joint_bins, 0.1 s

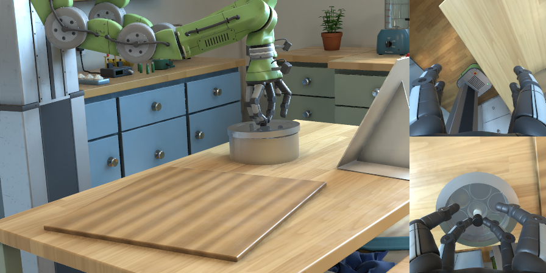R joints -31 23 39 43 130 127 -86, 564 72 104, 9 -4 -99, -33 -94 1, 60, tips 18 -38 139, 18 38 139, -18 16 149, -18 -17 149. L joints 25 -23 79 59 117 152 -135, 431 361 127, 0 0 -100, 69 -73 0, 126, tips 18 74 147, 18 -74 147, -18 -74 147, -18 74 147. Torso joints 783. Base. Camera 1224 -1503 446, -46 86 -22, 89 46 -5

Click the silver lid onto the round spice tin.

130 132 124 124 132 128 127 122 128 128 128 128 128 128 128 128 128 128 128 128 128 128 128 128 128 128 128 255 128 128 128 128 128 128 128 128 128 128 128 128 128 128 128 128
